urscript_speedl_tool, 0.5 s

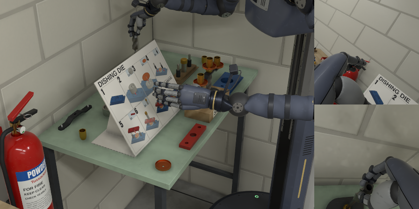R -114 767 1882, -22 97 -9, -55 -5 83, 12, tips 16 34 124, 24 59 125, 7 64 125, -10 43 56, -22 42 51. L 35 686 1257, -61 18 77, 78 32 54, 96, tips 15 12 123, 21 -106 124, 4 -106 125, -13 -107 122, -28 -104 102. Base. Camera 989, -1 51 86, 100 2 0

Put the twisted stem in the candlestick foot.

speedl(in_tool([-0.006, 0.000, 0.023, 0.00, 0.00, 0.00]), a=5) # right
rq_move(255) # right
set_thumb([0.000, 0.005, -0.002]) # right
set_index([-0.001, -0.002, 0.000]) # right
set_middle([0.000, -0.002, 0.000]) # right
set_ring([0.000, 0.000, 0.000]) # right
set_little([0.000, 0.000, 0.000]) # right
speedl(in_tool([0.000, 0.000, 0.000, 0.00, 0.00, 0.00]), a=5) # left
rq_move(0) # left
set_thumb([0.000, 0.000, 0.000]) # left
set_index([0.000, 0.000, 0.000]) # left
set_middle([0.000, 0.000, 0.000]) # left
set_ring([0.000, 0.000, 0.000]) # left
set_little([0.000, 0.000, 0.000]) # left
set_base([0.000, 0.000, 0.000])
